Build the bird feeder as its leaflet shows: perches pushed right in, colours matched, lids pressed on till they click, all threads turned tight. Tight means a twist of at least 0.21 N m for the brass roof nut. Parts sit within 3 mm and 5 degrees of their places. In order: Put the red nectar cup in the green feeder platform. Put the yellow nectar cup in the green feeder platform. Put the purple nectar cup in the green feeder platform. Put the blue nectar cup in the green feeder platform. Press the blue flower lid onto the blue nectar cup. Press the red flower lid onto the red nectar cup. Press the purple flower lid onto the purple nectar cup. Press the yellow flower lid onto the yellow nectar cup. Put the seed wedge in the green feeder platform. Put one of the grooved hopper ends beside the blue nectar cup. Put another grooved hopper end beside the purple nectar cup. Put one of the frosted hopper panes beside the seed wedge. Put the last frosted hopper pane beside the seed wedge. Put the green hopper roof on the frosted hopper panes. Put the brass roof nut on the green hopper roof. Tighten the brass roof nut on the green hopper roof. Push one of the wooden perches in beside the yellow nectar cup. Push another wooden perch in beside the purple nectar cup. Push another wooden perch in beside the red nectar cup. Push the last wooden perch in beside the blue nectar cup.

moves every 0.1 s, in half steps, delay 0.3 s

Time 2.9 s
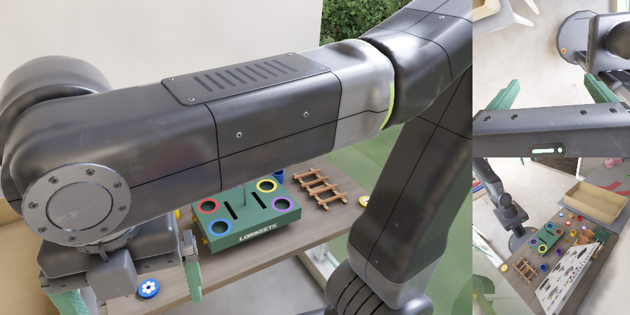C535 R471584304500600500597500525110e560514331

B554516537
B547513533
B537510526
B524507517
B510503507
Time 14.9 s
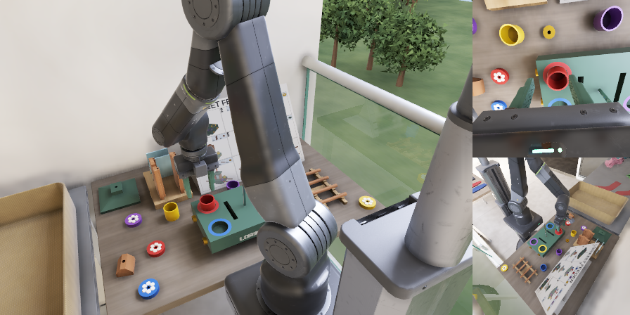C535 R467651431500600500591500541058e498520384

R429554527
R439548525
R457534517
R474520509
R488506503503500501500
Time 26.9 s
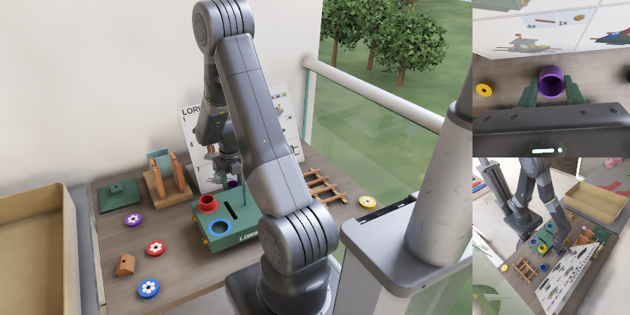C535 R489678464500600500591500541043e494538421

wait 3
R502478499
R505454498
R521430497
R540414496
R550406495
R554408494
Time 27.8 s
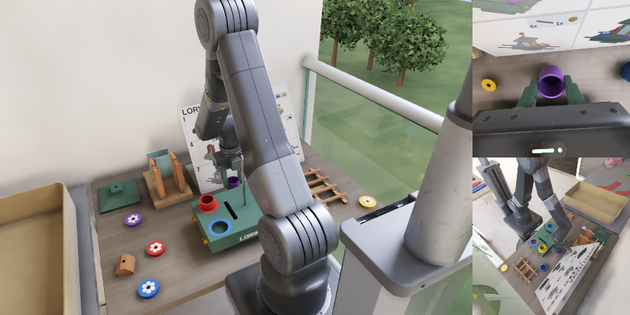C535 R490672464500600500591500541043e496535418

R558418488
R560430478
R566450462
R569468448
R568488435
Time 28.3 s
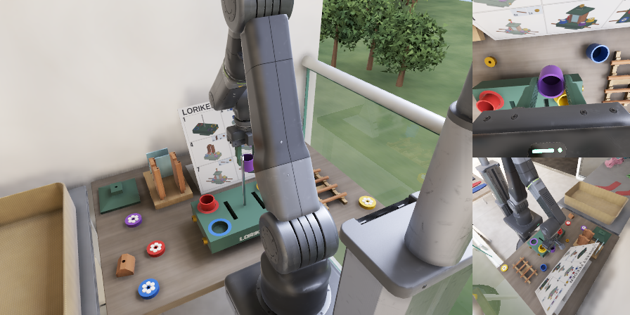C535 R504649462499600500591501541043e510523401

R564504426
R552520420
R539534420
R521544423
R509546431
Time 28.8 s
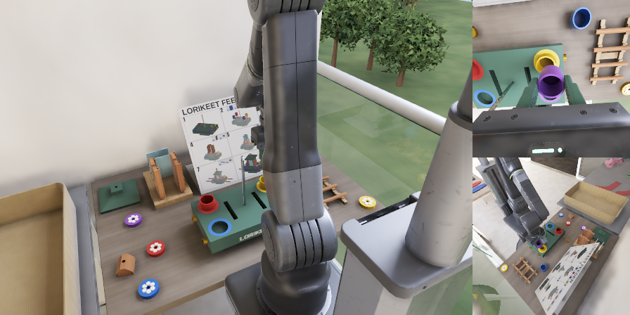C535 R520644448499600500591501541043e519517386

R504534448
R503522466
R502510484
hold
hold
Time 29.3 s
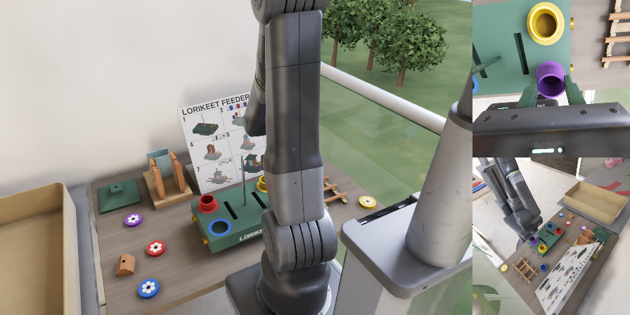C535 R526655429500600500591500542043e520516382

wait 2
R500508500
R500516500
R500520500
R499522498
R499522498
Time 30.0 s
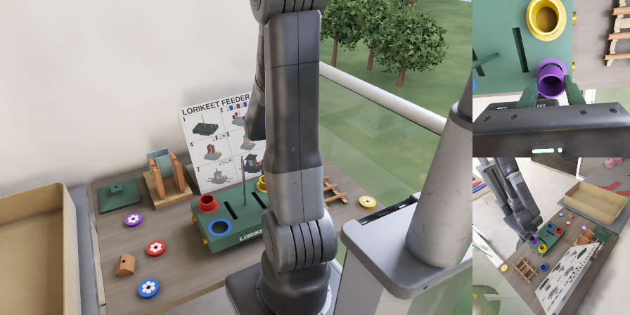C535 R527657428500600500591501541043e520516384

R499520498
R501514497
hold
hold
R500500500
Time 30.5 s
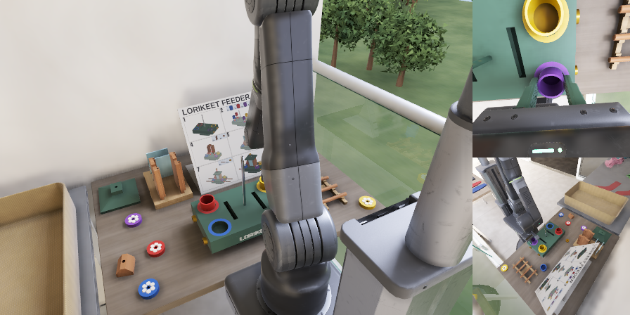C535 R526662428500600500591501541043e518519392

R500500500500500500515
hold
hold
hold
hold
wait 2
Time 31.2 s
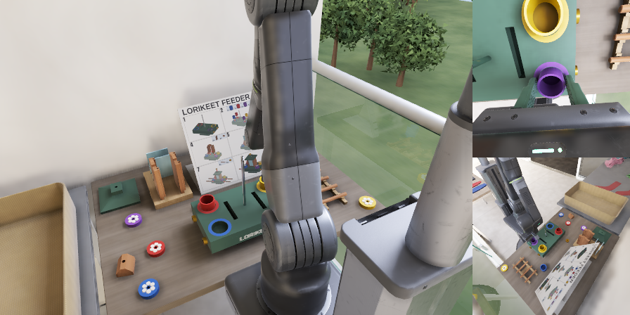C535 R527662428499600500591501541048e518519392

hold
R500486500
R499470503500500500508
R500458520
R501456543
R503466573
R504478590
R504484599
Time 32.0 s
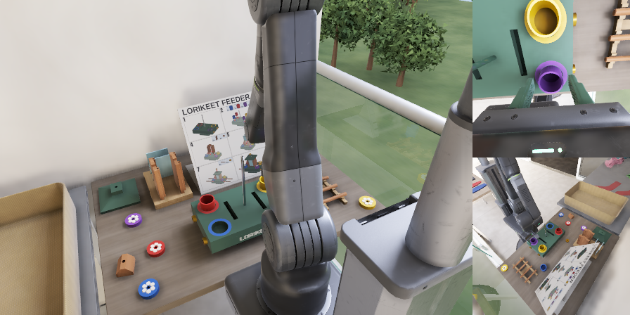C535 R526657429499600500591501541058e520517386

R504486599
R505494596
R504504590
R503524582
R503544571
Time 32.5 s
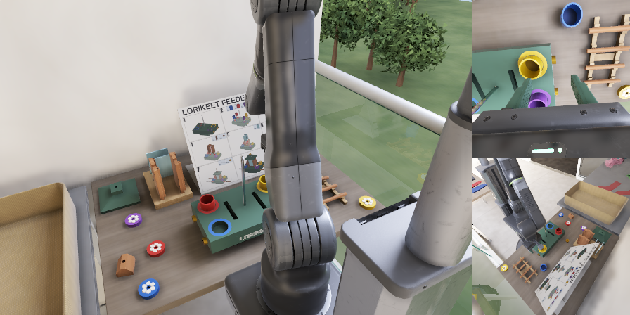C535 R527651450499600500591501541066e520520396

R503558557502500499500
R503558547
R501544532
R499526518
R500510504
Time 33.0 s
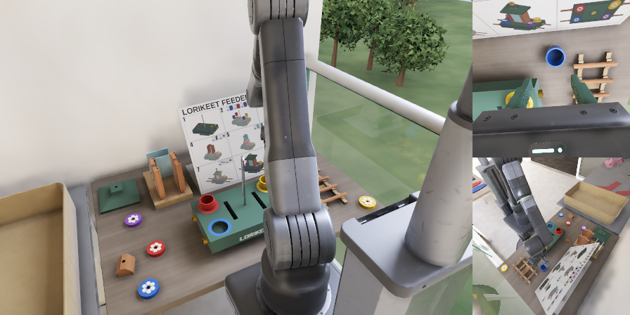C535 R528659474500600499591501541066e519529416

R500502500
hold
hold
R499506498
R499518498
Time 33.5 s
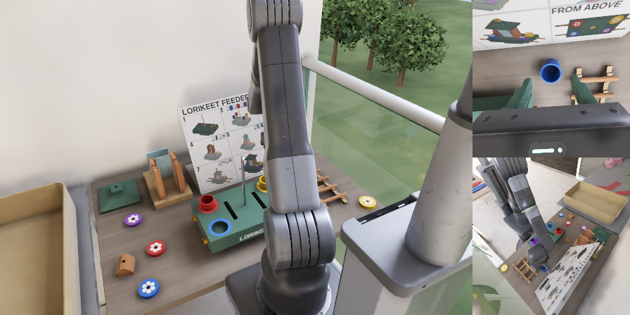C535 R529666479500600500591500541066e519534423

R499534498
R499546498
R500548496
R500538496
R499520498
hold
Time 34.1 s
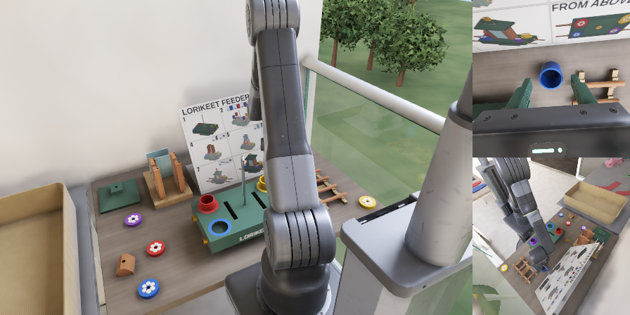C535 R529673479500600500591500541066e518538428

hold
R501498497500500500460
R501498497500500500460
R499498498500500500460
hold
hold
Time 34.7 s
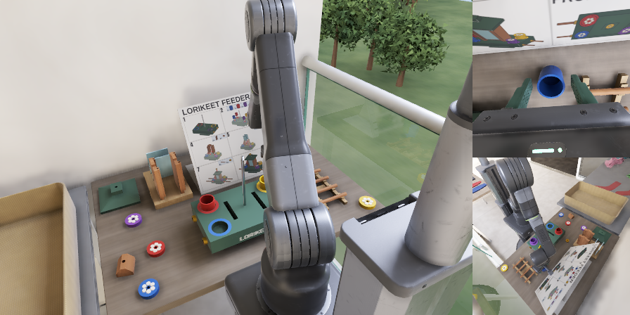C535 R529678479500600500591500541066e518541432

R499498498502500499460
R501498497502500499490
R501498497500500500490
R499500498500500500490
R499500498
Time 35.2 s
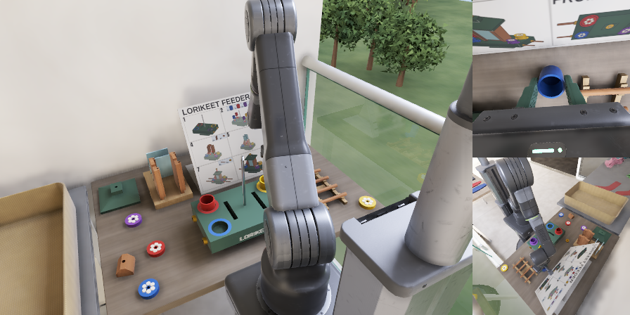C535 R528678479500600500591500541043e518541431

hold
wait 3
R498476496
R492450492
R473430477
R452420460
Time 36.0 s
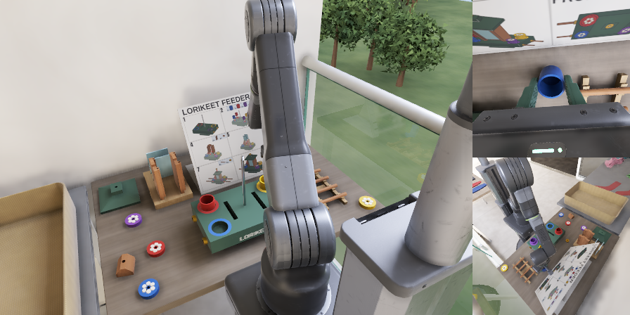C535 R529678479500600500591500541043e518541431

R439416450
R436416449
R438418448
R438420448
R438426442
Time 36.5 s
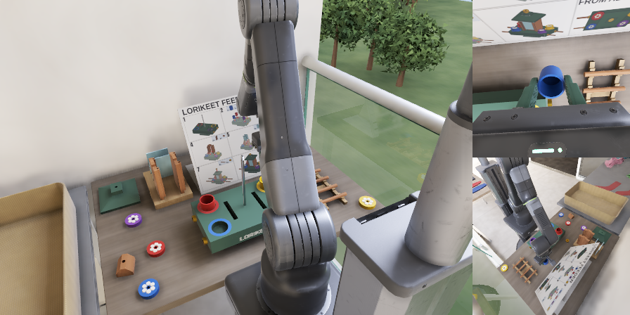C535 R521663473500600501591499541043e514529414

R436436439
R436450430
R436464423
R436480414
R438490409
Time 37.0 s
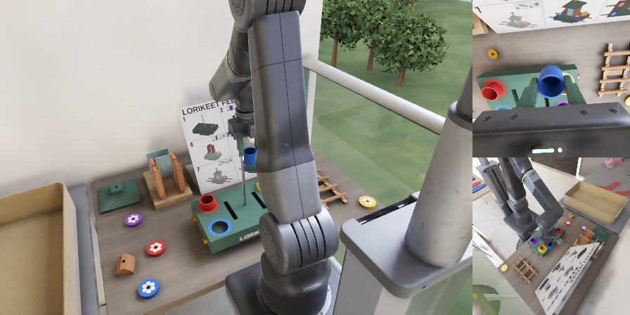C535 R505642459500600501591499541043e513518390

R437496405
R436500404
R441506406
R451512412
R472532425
